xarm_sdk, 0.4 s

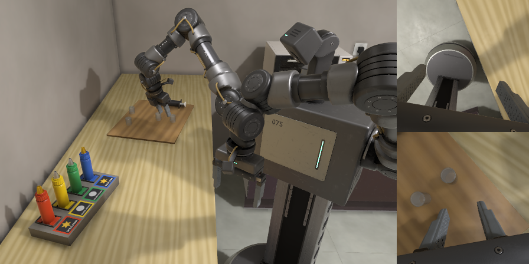R -16 -685 94, -36 2 -93, 4 100 1, 45. L 384 -45 213, 0 0 -100, 0 -100 0, 110. Base. Camera 938 256 742, -69 -53 -49, -62 79 1
right.set_servo_cartesian([-15.9, -684.9, 94.2, 179.6, -21.1, 178.1])
right.set_gripper_position(346)
left.set_servo_cartesian([384.2, -45.3, 213.4, -180.0, 0.0, 0.0])
left.set_gripper_position(850)
base.move(0.0, 0.0, 0.0)

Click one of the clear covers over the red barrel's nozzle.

right.set_servo_cartesian([-80.5, -698.0, 76.8, 179.8, -23.5, 179.5])
